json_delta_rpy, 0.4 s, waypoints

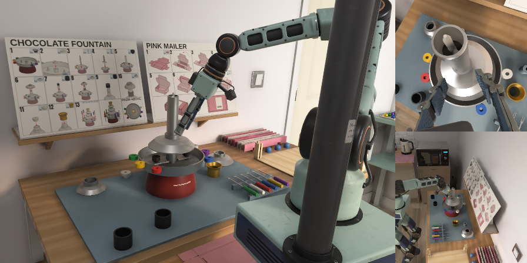R 510 107 1076, 28 33 -90, 76 -64 0, 60. Base. Camera -390 497 1358, 86 -42 -29, -42 -90 5

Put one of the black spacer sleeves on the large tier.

{"arm": {"position": {"x": -102.8, "y": 97.1, "z": -38.4}, "rotation": {"roll": -8.2, "pitch": 7.0, "yaw": -5.3}}}
